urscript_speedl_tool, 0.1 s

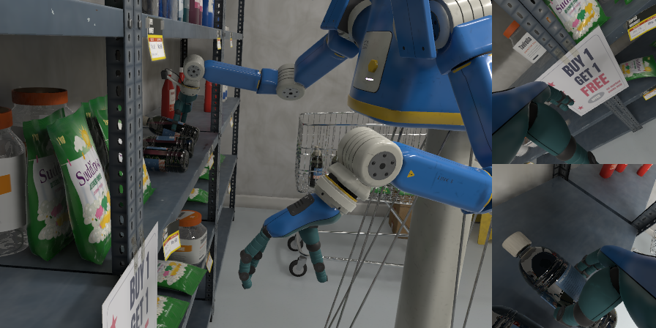R -226 309 1538, -23 90 -38, -3 38 92, 53, tips 15 14 125, 21 82 126, 4 83 125. L 77 346 634, 0 100 0, 99 0 12, 96, tips 15 12 123, 21 -106 124, 4 -106 125. Base. Camera 384, 1 26 96, 100 -5 0

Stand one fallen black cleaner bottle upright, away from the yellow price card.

speedl(in_tool([0.044, 0.044, -0.056, -0.03, 0.64, -0.29]), a=5) # right
rq_move(152) # right
set_thumb([0.000, 0.000, 0.000]) # right
set_index([0.000, 0.000, 0.000]) # right
set_middle([0.000, 0.000, 0.000]) # right
speedl(in_tool([0.000, 0.000, 0.000, 0.00, 0.00, 0.00]), a=5) # left
rq_move(0) # left
set_thumb([0.000, 0.000, 0.000]) # left
set_index([0.000, 0.000, 0.000]) # left
set_middle([0.000, 0.000, 0.000]) # left
set_base([0.000, 0.000, 0.00])
